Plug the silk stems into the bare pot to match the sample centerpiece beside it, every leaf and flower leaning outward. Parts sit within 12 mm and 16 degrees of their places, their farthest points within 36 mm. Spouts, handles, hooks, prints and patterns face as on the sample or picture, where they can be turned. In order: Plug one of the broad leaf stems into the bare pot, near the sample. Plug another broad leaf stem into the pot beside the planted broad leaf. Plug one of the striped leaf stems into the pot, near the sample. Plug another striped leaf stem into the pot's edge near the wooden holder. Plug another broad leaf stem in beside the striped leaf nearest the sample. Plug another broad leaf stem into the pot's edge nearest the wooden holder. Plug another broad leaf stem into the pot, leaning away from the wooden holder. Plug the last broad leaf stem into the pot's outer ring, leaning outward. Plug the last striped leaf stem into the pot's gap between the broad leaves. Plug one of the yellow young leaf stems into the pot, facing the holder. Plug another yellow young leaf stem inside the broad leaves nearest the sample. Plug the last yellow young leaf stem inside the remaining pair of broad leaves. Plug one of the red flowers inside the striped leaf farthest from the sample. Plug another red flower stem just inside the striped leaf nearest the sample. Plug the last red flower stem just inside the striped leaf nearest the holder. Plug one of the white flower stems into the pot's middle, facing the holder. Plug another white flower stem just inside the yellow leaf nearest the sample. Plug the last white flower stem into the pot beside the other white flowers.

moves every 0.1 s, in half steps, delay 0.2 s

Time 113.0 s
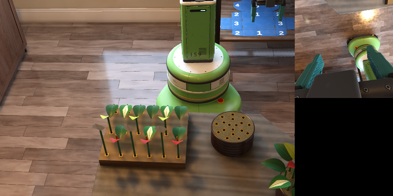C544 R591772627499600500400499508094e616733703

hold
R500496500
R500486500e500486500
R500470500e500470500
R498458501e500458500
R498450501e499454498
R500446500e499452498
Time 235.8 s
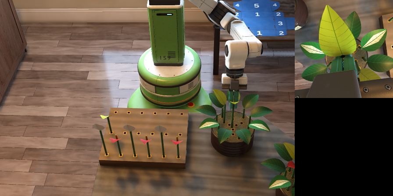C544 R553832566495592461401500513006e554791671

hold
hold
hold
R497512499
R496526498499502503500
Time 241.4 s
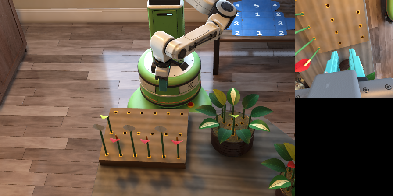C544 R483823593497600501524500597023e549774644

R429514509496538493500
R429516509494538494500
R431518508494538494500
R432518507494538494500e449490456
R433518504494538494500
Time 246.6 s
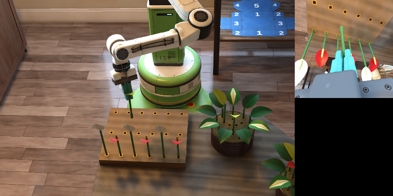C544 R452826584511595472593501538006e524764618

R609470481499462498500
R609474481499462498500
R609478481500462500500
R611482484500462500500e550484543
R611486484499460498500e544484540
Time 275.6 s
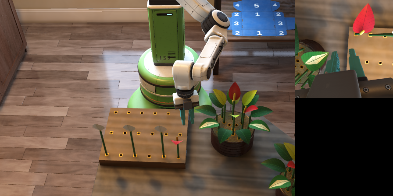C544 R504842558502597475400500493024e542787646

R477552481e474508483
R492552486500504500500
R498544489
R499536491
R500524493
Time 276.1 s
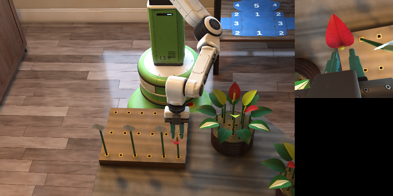C544 R495856552497597476401500512024e534790640

R500516496
R499508498
hold
hold
hold
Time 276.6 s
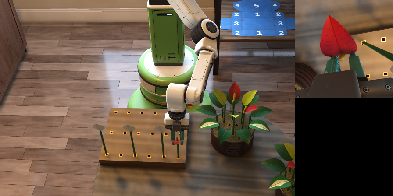C544 R495862551497597476401500512024e531792639

R500498500500500500476
hold
hold
hold
hold
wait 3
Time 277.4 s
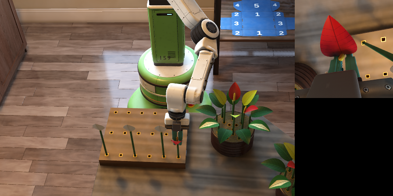C544 R495862551497597476401500512008e531792639

R500494500
R500484500
R500468500
R500456500
R500444500
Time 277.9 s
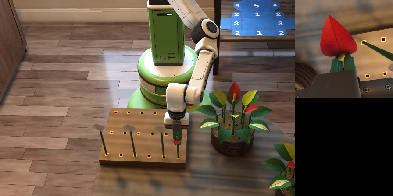C544 R495861551497597476401500512007e532791639

R501436497e518470492
R507426500500506500500e525466495
R518416508500518500500e535464505
R532410516498526501500e546462515
R547408521498532501500
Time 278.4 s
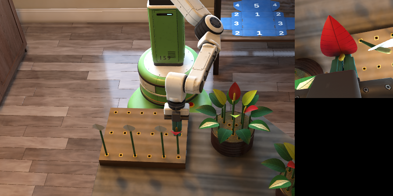C544 R495845550497597476401500514007e536785638

R557412527500538500500
R568420530500540500500
R576434532498538501500
R583450535498538501500
R588468537500538500500e540480549
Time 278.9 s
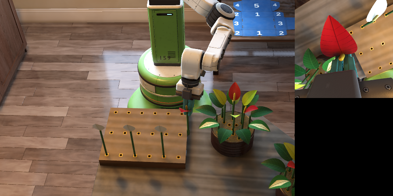C544 R509822556489597477410500543007e549775645

R591490538500538500500e534486547
R588510537498538501500e526498545
R583526535498538501500e518506540
R573538530500538500500
R560550523500538500500
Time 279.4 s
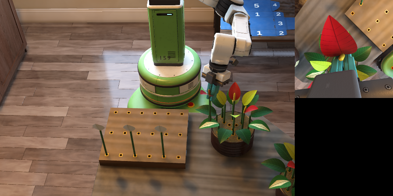C544 R532816566480596481430500572007e559772658

R542556517498536501500
R527560510498532501500
R512552505500522500500
R503536501
R500520500
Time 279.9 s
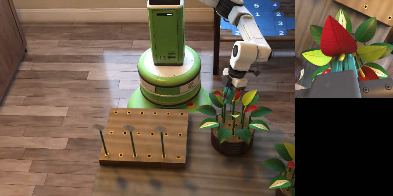C544 R546829572473596488458500591007e559776661

hold
hold
hold
R500512500
R500524500
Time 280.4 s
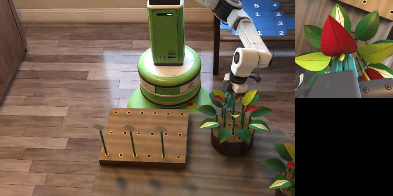C544 R547834572473596489461500592007e558778661

R498526501
R499522498497502499500
R499524498498508501500
R500528500500514500500e493500488
R500530500500516500500
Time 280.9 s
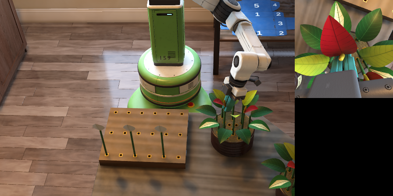C544 R546839572473596488462500592007e557780661

R500534500500514500500
R498534501
R498530501
R498522501
hold
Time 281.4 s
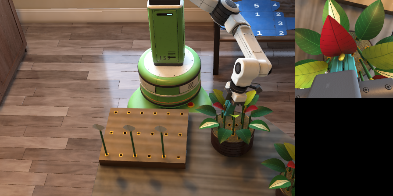C544 R547846571471595492472500596007e555781658

hold
R498506501501488497500
R499502503501478497510
R501500502499482498508
R501500502
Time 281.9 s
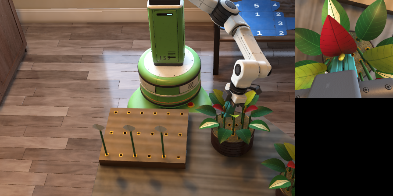C544 R546847571472595491469500595007e554782658

hold
hold
hold
R500498500
R503490501
R504480502
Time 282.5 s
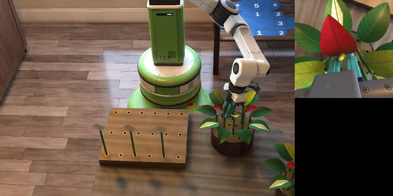C544 R546847572473596488462500593015e555783660

R507468505
R510462506
R513454506
R513448506501498502509e518474508
R506446515501486502500e522478522
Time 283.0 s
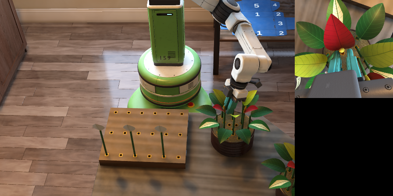C544 R548841572473596488462501592015e556781662

R497450523501474502500
R481456532499466503500
R472462539499462503500
R461464545499462503500
R454466548499462503500
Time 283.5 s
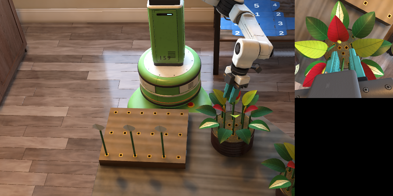C544 R548828577474595484447500585024e561777669

R447472552501462502500e503516554
R444476555501462502500e501516550
R441478555499462503500e496520546
R440482553499460503500
R442484552499462503500
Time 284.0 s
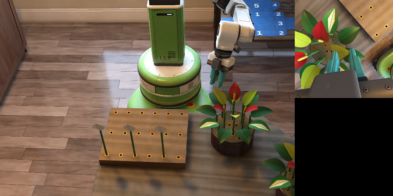C544 R536820590481595475421500561024e563782684

R444486551499462503500
R450488545499462503500
R455490538499462503500
R464492530499464503500
R473494525499468503500
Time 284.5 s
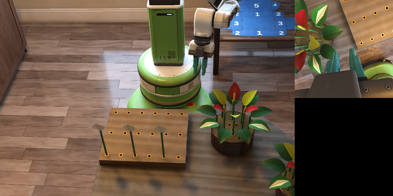C544 R521815604489594468404499529024e560789693

R485498513501482502500
R494500506500494500500
hold
hold
Re506488499
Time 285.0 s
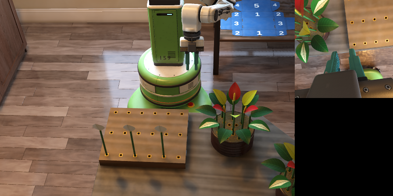C544 R515814609496594466400498507024e557793694

Re518470499
Re529456497
Re531448498
Re537434497
Re542426497
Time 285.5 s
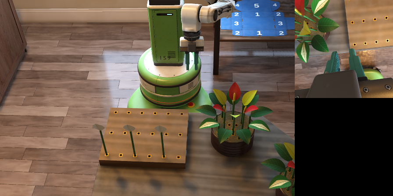C544 R515814609496594466400498507024e559789694

Re543424498
hold
hold
R497500499
hold
